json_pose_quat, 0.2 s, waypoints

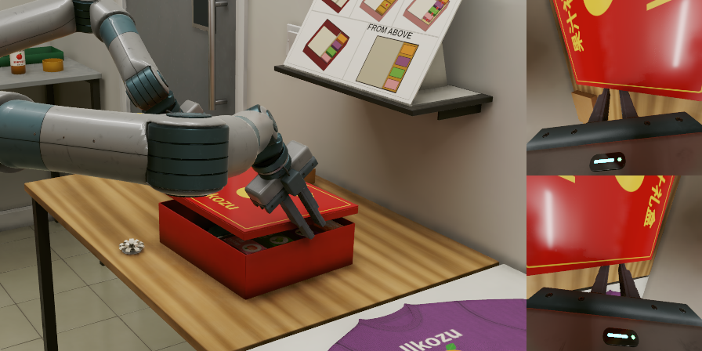R 646 -389 120, 57 6 -82, 82 3 57, 21. L 627 -43 119, 57 1 -82, -82 -6 -57, 21. Base. Camera -214 -1501 714, 53 78 -33, 83 -55 2
{"right": {"position": [0.646, -0.389, 0.120], "rotation": [0.195, 0.658, 0.691, 0.229], "gripper": 0.021}, "left": {"position": [0.627, -0.043, 0.119], "rotation": [0.209, -0.694, 0.654, -0.216], "gripper": 0.021}, "base": [0.000, 0.000, 0.000]}

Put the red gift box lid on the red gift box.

{"right": {"position": [0.648, -0.386, 0.111], "rotation": [0.195, 0.661, 0.688, 0.228]}, "left": {"position": [0.628, -0.045, 0.109], "rotation": [0.206, -0.695, 0.654, -0.216]}, "base": [0.000, 0.001, 0.000]}
